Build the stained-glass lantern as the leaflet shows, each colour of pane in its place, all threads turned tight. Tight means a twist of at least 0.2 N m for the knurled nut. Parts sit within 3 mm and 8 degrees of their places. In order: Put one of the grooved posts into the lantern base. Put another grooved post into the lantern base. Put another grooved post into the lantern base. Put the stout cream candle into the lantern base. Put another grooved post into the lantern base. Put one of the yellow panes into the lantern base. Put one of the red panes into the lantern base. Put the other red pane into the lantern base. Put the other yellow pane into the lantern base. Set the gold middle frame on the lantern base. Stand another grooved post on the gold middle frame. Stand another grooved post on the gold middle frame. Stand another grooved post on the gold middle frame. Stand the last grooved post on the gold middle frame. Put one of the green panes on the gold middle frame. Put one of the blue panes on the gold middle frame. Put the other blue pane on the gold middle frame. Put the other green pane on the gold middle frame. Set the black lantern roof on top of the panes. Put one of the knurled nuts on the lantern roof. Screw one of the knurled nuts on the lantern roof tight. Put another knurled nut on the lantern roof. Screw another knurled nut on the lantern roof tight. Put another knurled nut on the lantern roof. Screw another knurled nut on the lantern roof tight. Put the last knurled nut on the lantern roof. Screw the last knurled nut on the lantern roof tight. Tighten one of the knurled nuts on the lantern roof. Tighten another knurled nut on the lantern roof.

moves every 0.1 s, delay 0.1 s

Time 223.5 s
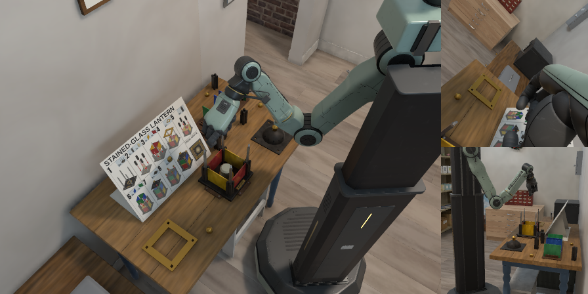C553 R500736445484599502443492418024t522527629i522586630m508553590r487548580e581744463

R500497500
hold
hold
hold
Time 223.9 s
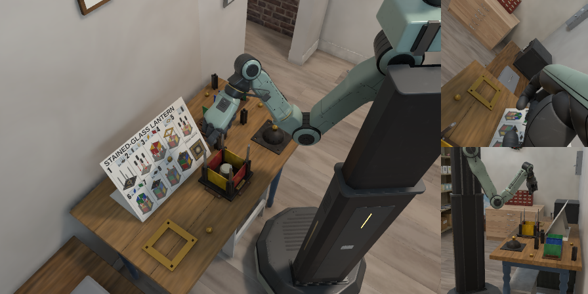C553 R500735445484599502443492418024t522527629i522586630m508553590r487548580e580743463

B499500498
B495500494
B488500487
B482500479
R500499498 B476501471
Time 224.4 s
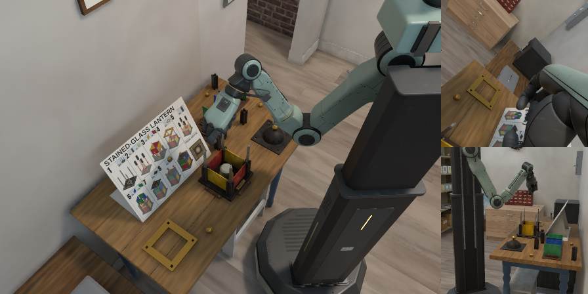C553 R500735445484599502442492419024t522527629i522586630m508553590r487548580e581743461

B471501464
R500500500 B466501459
B461502454
R500500500 B456502448
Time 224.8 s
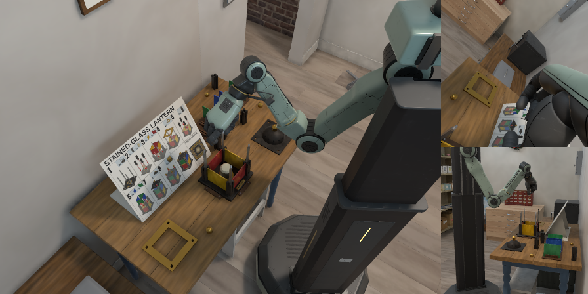C553 R502735445484599504434492425024t522526629i522586630m508553590r487548580e584743453

B453503445
B449503441
B446503439
B444504437
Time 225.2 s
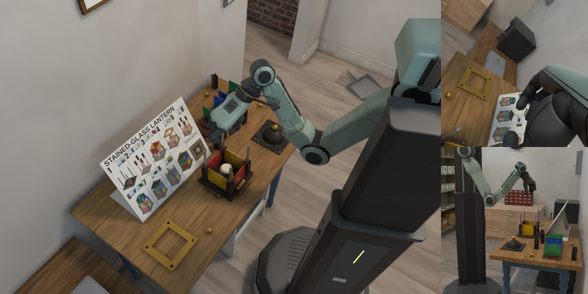C553 R505735445485599506422492438024t522526629i522586630m508553590r487548580e587743439

B442504434
B441504434
B441504434
B441504434
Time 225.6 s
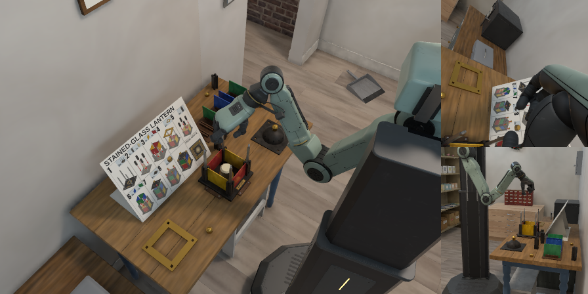C553 R509735443486599509411492455024t522526629i522586630m508553590r487548580e588743421

B442504436
B443504437
B445504439
B448504443
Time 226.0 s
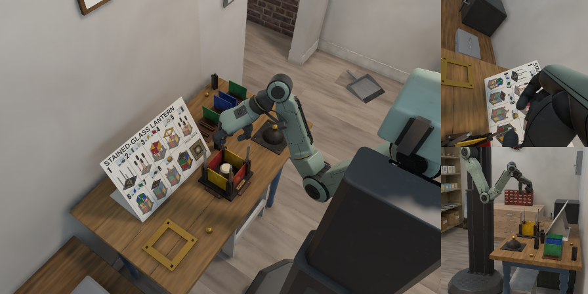C553 R512735441489599512404492474024t522526629i522586630m508553590r487548580e584743404

B451503447
B455503452
B459503455
B464502461
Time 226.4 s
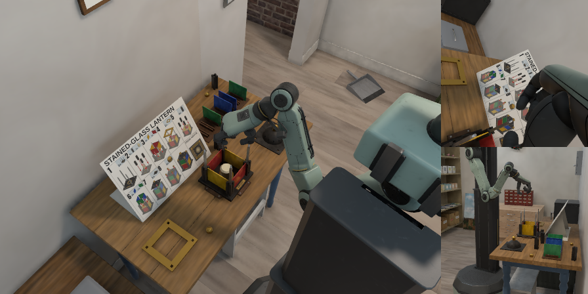C553 R514735439491599514401492491024t522526629i522586630m508553590r487548580e579743389

B469502468
R500500500 B474502472
B480501478
B486501486
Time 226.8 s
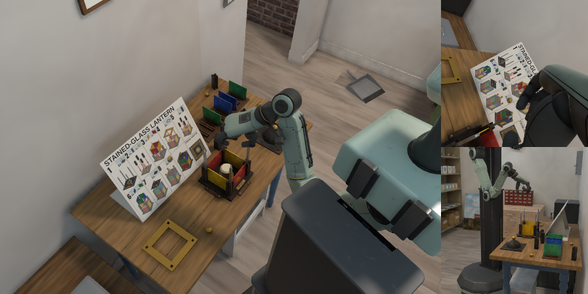C553 R515735437493599515400492502024t522526629i522586630m508553590r487548580e574743380

B492501491
B497501497
B500501505
B500501515
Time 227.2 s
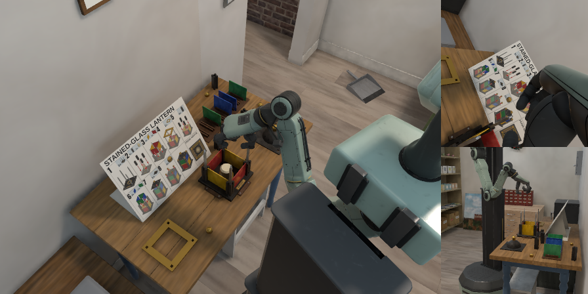C553 R514735436493599515400492505024t522526629i522586630m508553590r487548580e572743378

B500501526
R498500499 B500501537
B500501545
R499500499 B500501552
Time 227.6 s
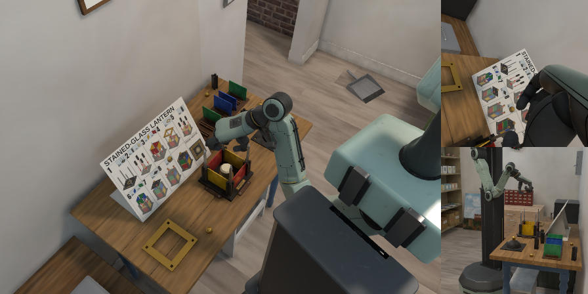C553 R505735431492599514400492497024t522526629i522586630m508553590r487548580e568743378

B500501557
B500501560
B500501561
B500501561
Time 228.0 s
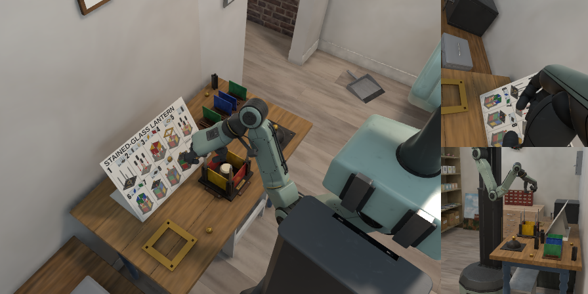C553 R488735418490599512402492480024t522526629i522586630m508553590r487548580e559743376

R500500500 B499501557
B499501552
B499501547
B499501538
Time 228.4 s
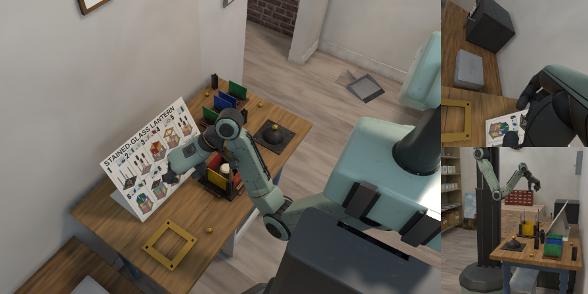C553 R473735401488599510407492463024t522526629i522586630m508553590r487548580e550743373

B499501529
R501500501 B500501519
B500501508
R501500501
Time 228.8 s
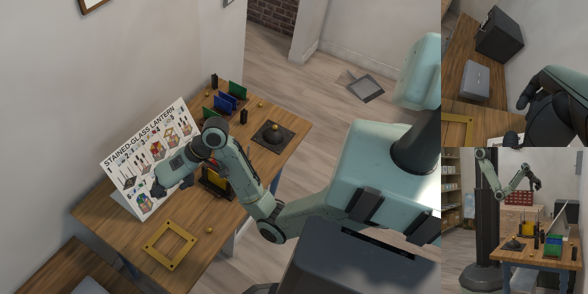C553 R466735391487599509411492454024t522526629i522586630m508553590r487548580e545743370

hold
hold
hold
R500503500500503500500t500501500i500499500 B500500500
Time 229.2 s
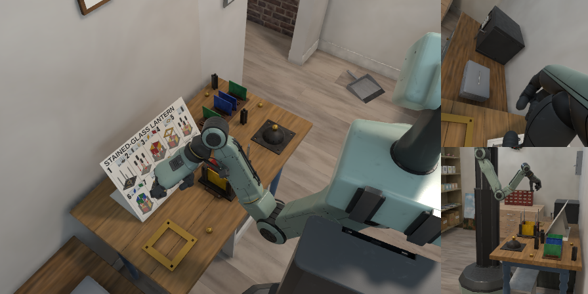C553 R466735391487599509411492454024t522526629i522586630m508553590r487548580e545743370

R500507501500508500500t500503499i500497499m500500498r500500498
R500512501499513500500t500501500i500499500m500500499r500500499
R500515500499516500500m500500501r500500501
R500517500500518500500i500501501m500500501r500500501
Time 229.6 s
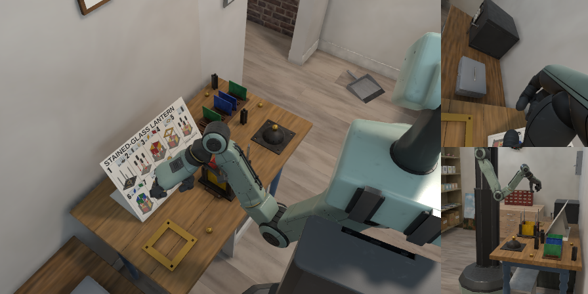C553 R466738392488599510407492465021t522528628i523584629m508553588r487548579e548745367

R499517500500518500500
R499517501499518500500
R500517501499518500500
R500517501500518500500
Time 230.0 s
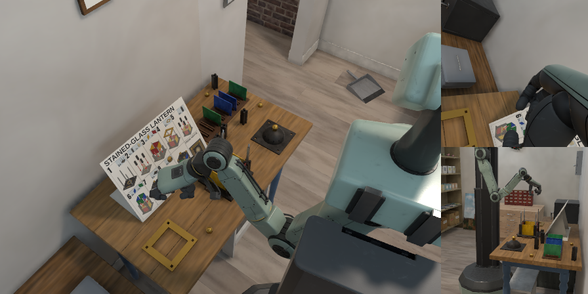C553 R466746392492599511401492492022t522528629i523585630m508553589r487548580e555748360

R499517500500518500500
R499517500500518500500
R500517501500518500500
R500518501499518500500
